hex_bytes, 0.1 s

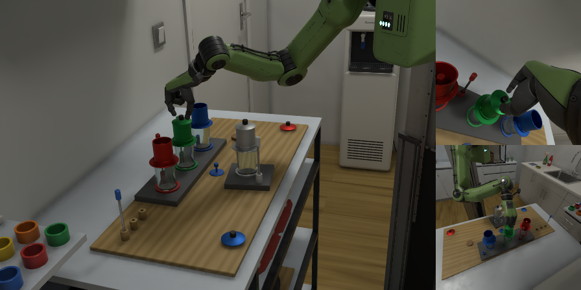R -138 512 1320, -4 99 14, -88 -11 47, 15, tips 15 25 125, 15 68 126, 7 42 72, -10 40 66. Base. Camera 709, -3 42 91, 100 6 0

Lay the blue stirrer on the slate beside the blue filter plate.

85B7FD7828018157CAD788008008008018037F47FA80580E800800800800800800
